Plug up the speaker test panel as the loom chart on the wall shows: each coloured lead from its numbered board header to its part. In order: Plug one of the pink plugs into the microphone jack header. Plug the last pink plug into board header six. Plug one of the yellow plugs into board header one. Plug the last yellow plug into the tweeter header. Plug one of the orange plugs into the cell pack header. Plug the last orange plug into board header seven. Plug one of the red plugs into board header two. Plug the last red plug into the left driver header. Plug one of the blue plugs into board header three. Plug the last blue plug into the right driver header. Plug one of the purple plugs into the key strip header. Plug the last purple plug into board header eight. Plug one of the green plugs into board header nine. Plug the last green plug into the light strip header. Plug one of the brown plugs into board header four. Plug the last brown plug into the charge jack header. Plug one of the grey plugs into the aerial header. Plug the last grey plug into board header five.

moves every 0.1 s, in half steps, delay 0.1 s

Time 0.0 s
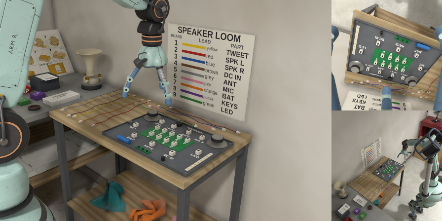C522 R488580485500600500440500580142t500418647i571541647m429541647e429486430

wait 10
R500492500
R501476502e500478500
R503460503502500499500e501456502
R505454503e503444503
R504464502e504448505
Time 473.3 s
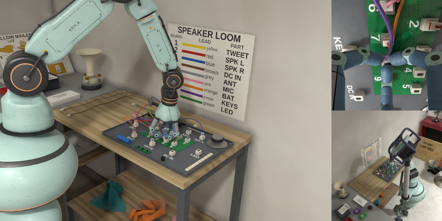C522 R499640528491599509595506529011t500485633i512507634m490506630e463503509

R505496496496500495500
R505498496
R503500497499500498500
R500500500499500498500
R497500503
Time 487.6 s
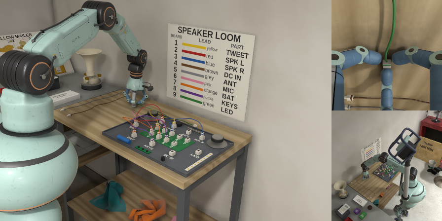C522 R463646624493600505409496458017t500484633i514508632m486509632e438531559

R502502499t500504500i496498500m503498501
Rt500504500i496498500m503498501
Rt500499500i501500500m504497501
Ri501500499m504497500
Rt500503498i497498498m502498498
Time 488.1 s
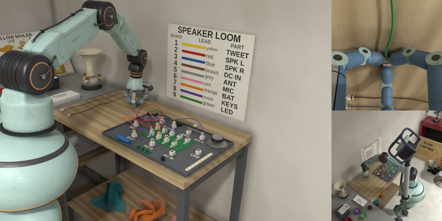C522 R463646624493600505409496458013t500485633i513507633m488507633e438531558

Rt500507496i491495495m505497496
Rt500506497i493496497m502499498
Ri494496496m503498498
Rt500505497i493495496m504498498
Rt500506497i493495495m505498498
Rt500506496i492494494m506497497
hold
R500502500t500507495i491493493m507496496
R500498500
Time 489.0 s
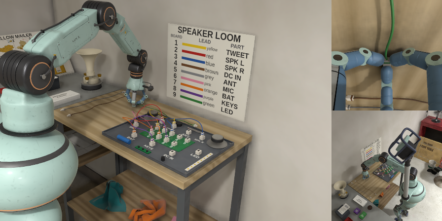C522 R463646624494600505409496458010t500487633i511507633m489506631e438531559

R500494500t500508495i489492492m508496495
R500492500
Rt500509494i488491490m509495493
hold
Rt500510493i487490489m511494492
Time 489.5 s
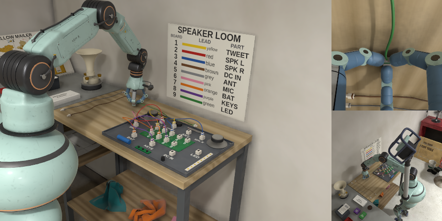C522 R463645624494600504409496458010t500487632i511507633m489506632e438530558

hold
R500492500
R500476500
R503456497500502500500
R508440493500508500500
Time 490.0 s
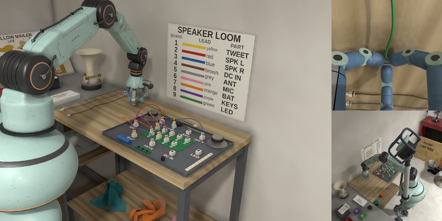C522 R463641624494600504409496458009t500487632i511507633m489506631e438527557

R514430488500522500500
R519428486500542500500
R527428482499558498500
R527434479497564500500
R528438478497568500500t500511493i487489488
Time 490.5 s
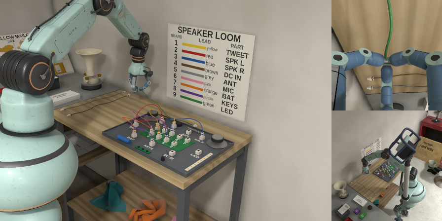C522 R469622620496600506400497493009t500487632i511507633m489506631e437514549

R531442478497568500500
R533442477497566500500
R533444477497566500500
R534444475498568501500
R536448474498566501500
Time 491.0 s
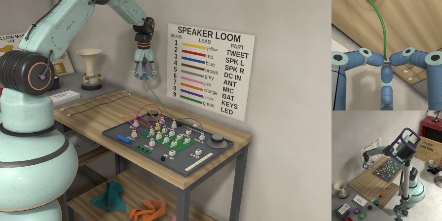C522 R477606614500600505416497554009t500487632i511507633m490506631e438505542

R539448472497566500500
R539450472497566500500
R542452469498568501500
R543456468498568501500
R546458468498566501500
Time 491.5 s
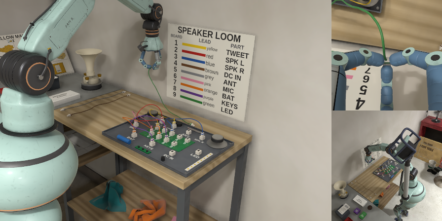C522 R489592605502600503466498594009t500487632i511507633m490506631e440501536

R546460468498568501500m510495493
R546462465498568501500
R548464464498566501500
R551464464498568501500
R552468463500568503500
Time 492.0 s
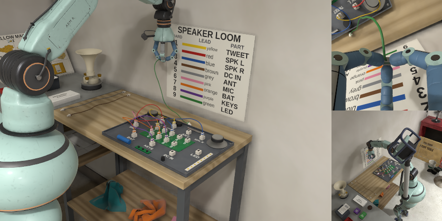C522 R502581596502600500529499596009t500487632i511507633m490506632e445501532

R551470461500566503500
R551470461500568500500
R551468464500568500500
R554464461501568502500
R557458459501556502500
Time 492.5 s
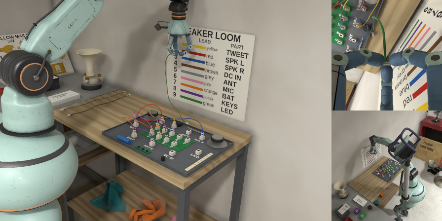C522 R516572586501600500581500559009t500487632i511507633m490506632e452504528

R561448455500540500500
R554442458500522500500
R538444470500508500500i487488488m510496494
R521450484
R507462496
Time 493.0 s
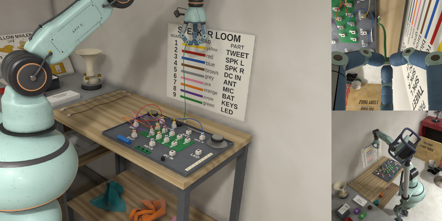C522 R529557576500600500594500535009t500487632i511507633m490506632e460511526

R488478510
R461490534t501509494i489489489m507497495
R443496550t500507495i491490491m505498497
R437498555
R438500554t500508495i490490491
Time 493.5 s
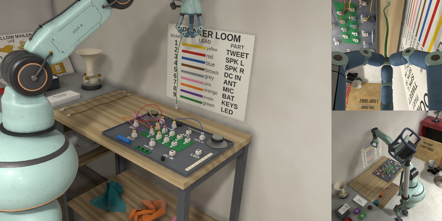C522 R521553583500600500594500535009t500487632i512506633m490506632e454507529

R438500551i489489490m504499497
R437498552
R438500554
R440500552
R438498554
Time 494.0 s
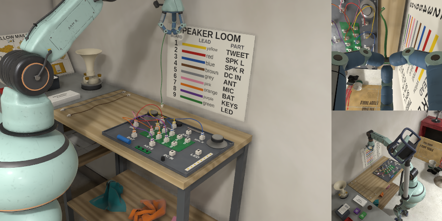C522 R504553598500600500594500535010t500487632i512506633m489506632e445504535

R446498547
R458500537
R460500508
R447498469
R432496440m505498497
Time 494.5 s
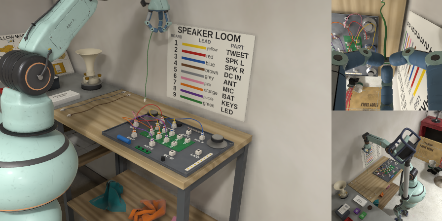C522 R490553605500600500594500535010t500487632i512506633m489506632e437497533

R428496433t501510494i488488488m507497496
R431498436t501510493i487488487m508496495
R432500437t501511493m509496494
R431498436t501511493
R431498436t501510493
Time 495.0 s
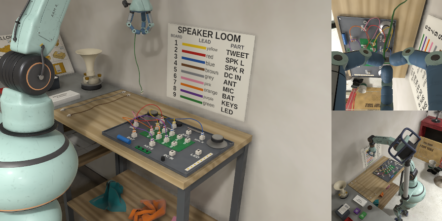C522 R471553587501600500594499535009t500487632i512506633m490506632e421479513

R431498436
R431498436
R439498445
R452498457
R472500474
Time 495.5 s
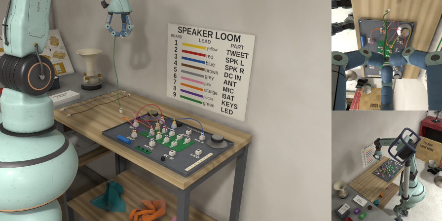C522 R453552570501600501593499535009t500487632i512506633m490506632e409471496

R489500491t501509495i489489489m506497496
Rt501508495i490489490m505498497
Ri490490491m504498497
hold
R502502499i490490490
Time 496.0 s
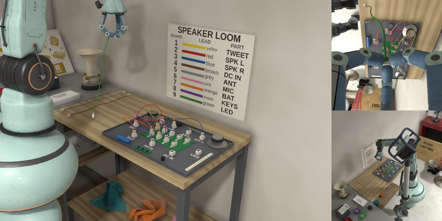C522 R450552568500600500594500535010t500487633i512506633m489506632e408471495

R503514497
R508530493
R517544486
R529554475
R547554462i489489490m505498497
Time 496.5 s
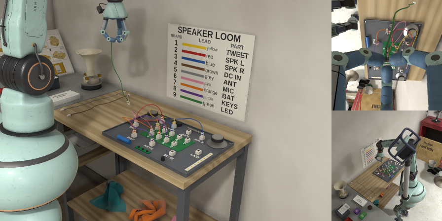C522 R453560566500600500594500535010t500487633i512506633m489506632e410471496

R560550450
R566546445t501509494i488489488m507497496
R566542442t501510493i487488487m508496494
R566544442t501511493m509496494
R566548445t501511493
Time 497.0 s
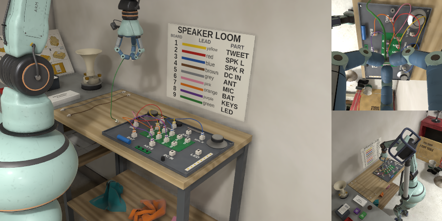C522 R469573552499600500594500535009t500487632i512506633m489506632e415473498

R565554446500502500500t501510493
R562558449503502503500
R556564451504502505500
R554570453504504505500
R551572458504504505500
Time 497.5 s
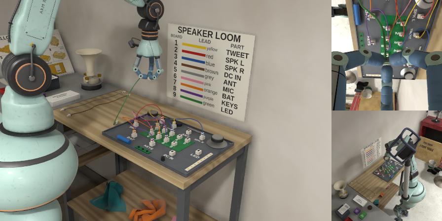C522 R486589538496600503594503534009t500487632i512506633m490506632e429477501

R548576461505504506500
R544578462505504506500
R541582465505504506500
R538584467507504505500
R535580470507502505500
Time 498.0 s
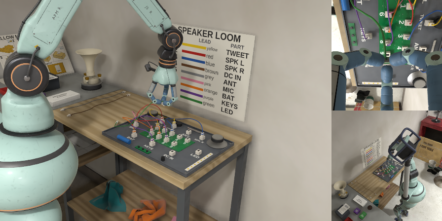C522 R498611528489599508595508530009t500487632i512506633m490506632e450489503

R530570474504502505500
R524560479
R515542487502502499500
R509526492
R505514496t501507496i490490491m504498498
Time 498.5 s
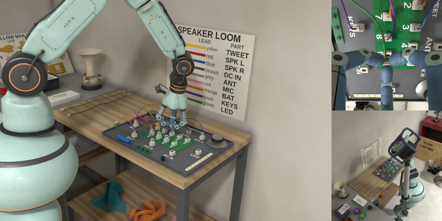C522 R505627523487598512595509529009t500487632i512506633m490506632e461498502

R502504499
Rt501508495m504498497
Ri490490490
hold
R498510501t500506496i492492492m503499498
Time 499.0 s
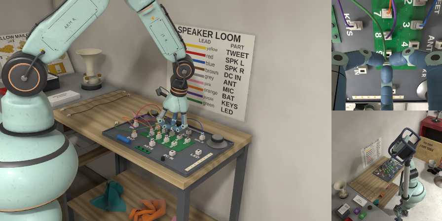C522 R505628522487598512595509529009t500487633i512506633m489506632e461498502

R498526504t500505497i493493494m502499499
R498538504500498500500m501500499
R497544503t500504497i494494495
R497542503t500504498i495494496
R498536501
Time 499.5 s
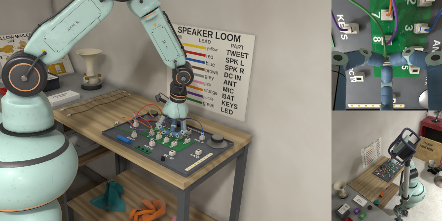C522 R505637523487598511595509530010t500487633i511507633m489507632e466504504

R502522499i495495496m501500500
R502510496t500503498
R505504493t500504498
R506500495500500497500t500502499i496497498m500499499
R506498495499500496500t500503498i496497497m501499498
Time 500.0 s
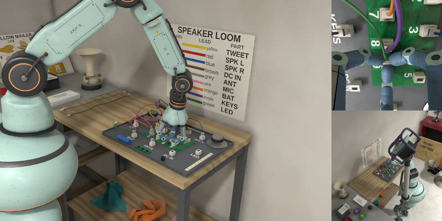C522 R505641523487599512595509530010t500486633i512507633m490507632e468506504

R506496495497500497500m500499499
R505496496496500498500
R505496496496500495500
R505496496496500495500
R505496496497500497500
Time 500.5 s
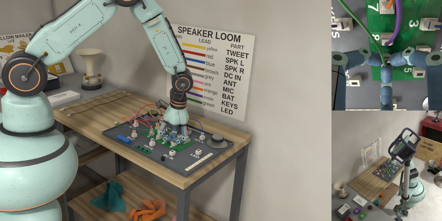C522 R507640521491599509595506530010t500487633i512507633m490506631e467505505

R505498496497500497500
R505498496496500495500i497498499
R503500497
hold
R500500500
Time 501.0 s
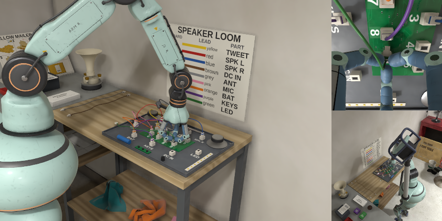C522 R508639520494600507595504529009t500487632i510506632m489506632e466504505

R495500504t500503499m502499499
R494498505t500502499m501499499
R497494503t500501500m501499500
R500490500t500501500i499500500
R503490497m501500500
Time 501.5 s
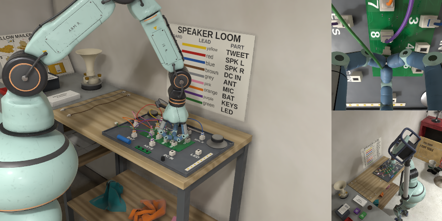C522 R507638521494600506595504529005t500490631i508504631m490505631e465503505

R506490495
R508494493t500501500i499499500
R508498493
R506498495m501499500
R505498496t500501500
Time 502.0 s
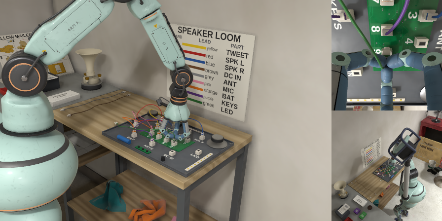C522 R509636520493600507595504530003t500491632i507504631m490506631e465503504

hold
Ri499499499m502499499
hold
hold
hold
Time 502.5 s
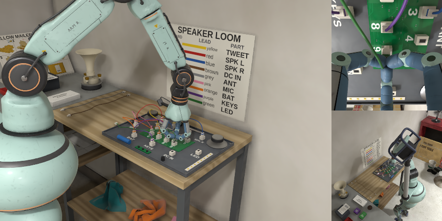C522 R509636519493600506595504529002t500491632i507504631m491505632e465503504

hold
hold
hold
hold
hold
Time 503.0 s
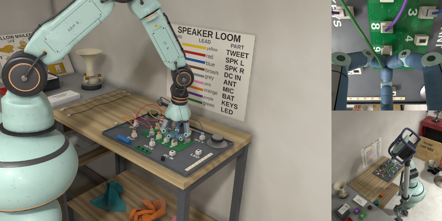C522 R509636519493600506595504529002t500491632i507504631m491505632e465503504

hold
hold
R500496500
R500492500
R500490500
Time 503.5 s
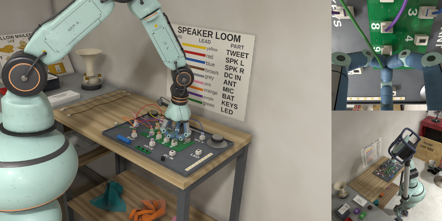C522 R509636519494600507595504529002t500491632i507504631m491505632e465502504

R500490500
hold
hold
hold
R500500500488500492500
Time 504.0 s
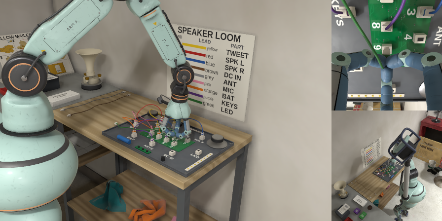C522 R509634519493600506595504529002t500491632i507504631m491505632e464501503

R498500501476500484500
R498500504473502481500
R498500504474502480500
R500500503474502480500
R500502503476502481500t500501499
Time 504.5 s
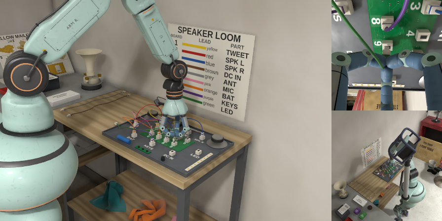C522 R509634519508599486596496529002t500491632i507504631m491505632e459500511

R500502503485500489500
R500500503495500497500t500501500
hold
hold
hold
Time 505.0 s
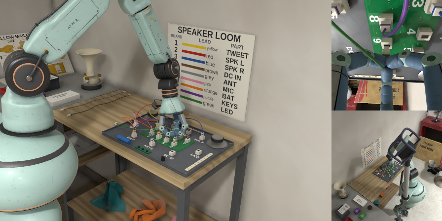C522 R509634519515596477595492529002t500491632i507504631m491505632e459501514

hold
hold
R502504499
R502506499
R500504500
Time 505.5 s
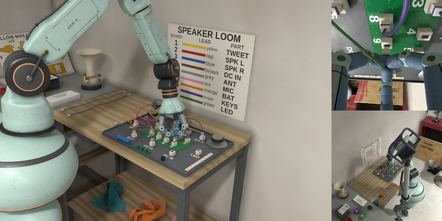C522 R509635519515596477595492529002t500491632i507504631m491505632e459501514

hold
Ri499500500
hold
hold
Rm501499500
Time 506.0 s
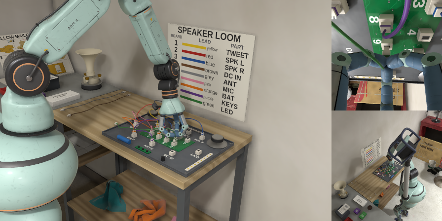C522 R509635519515596477595492529002t500491632i507504631m491505632e459501514

Ri500499500
R500502500
R500504500
hold
R500504500m500499500
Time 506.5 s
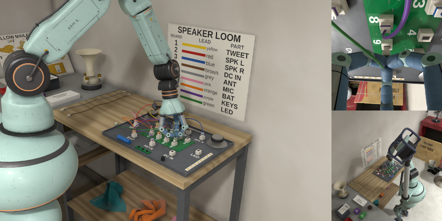C522 R509635519515596477595492529002t500491632i507504632m491505632e459501514

hold
Rm500500501
Ri501500500
hold
hold
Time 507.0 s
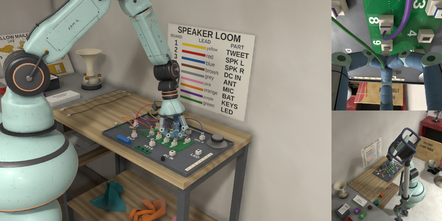C522 R509636519515596477595492529002t500491632i507504632m491505632e459502515

hold
Rm500500499
hold
Rt500500501
Ri499500500m501499500
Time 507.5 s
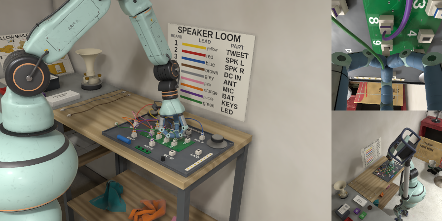C522 R509636519515596477595492529003t500491632i508504632m490506632e459502515

Rt500501500i498499500
Ri499499500
hold
hold
hold
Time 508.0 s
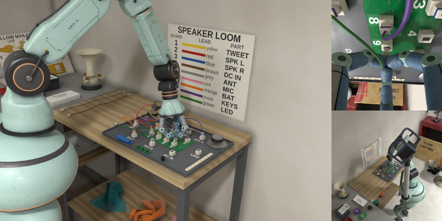C522 R509636519515596477595492529002t500491633i507504632m491505632e459502515

hold
hold
hold
R498502501
R495502504
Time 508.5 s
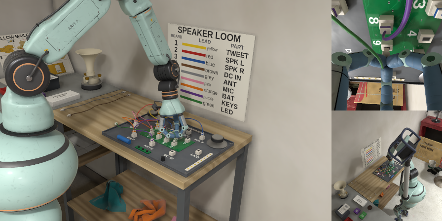C522 R509636519515596477595492529002t500491633i507504632m491505632e459502515

R494502505
R497502505
R497502503
hold
hold
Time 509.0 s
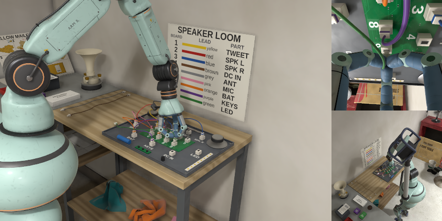C522 R508636520515596477595492529002t500492633i507504632m491505632e459502515

hold
hold
R500502500500496500500
R498504501500492500500
R498504501500492500500
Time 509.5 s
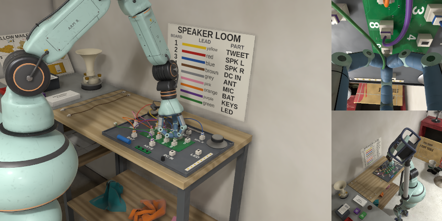C522 R508636520515596477595492531002t500492632i507504632m491505632e459501515

R500504500500492500500
R500504500500494500500
hold
hold
R502504499500498500500
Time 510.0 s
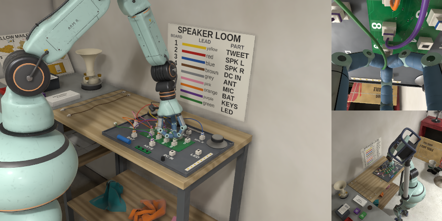C522 R508636520516596478593492535002t500492632i507504632m491505632e459501515

R503506497500496500500
R503506497500494500500
R502506499500492500500
Ri500500501
hold
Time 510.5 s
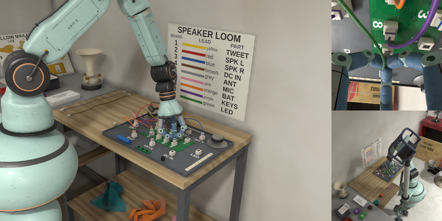C522 R508637520518596479591492540002t500492632i506504632m491505632e459501515

hold
R502508499
R502510499
hold
R501512502
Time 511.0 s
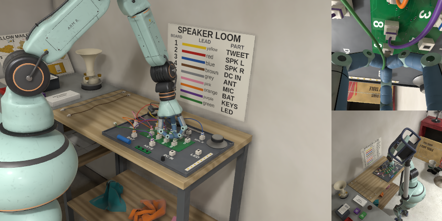C522 R508637520518596479591492540001t500492632i506504631m490505632e459501515

hold
hold
R504508502
hold
R503506503
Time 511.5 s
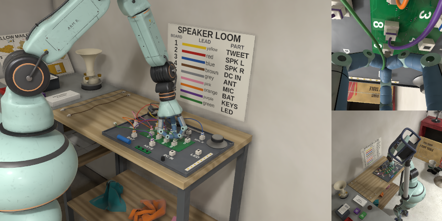C522 R508637520518596479591492540001t500492632i505504631m490504632e459501515

R504506505
hold
hold
R503506503t500498502i502501501m502500501
Rt500497502
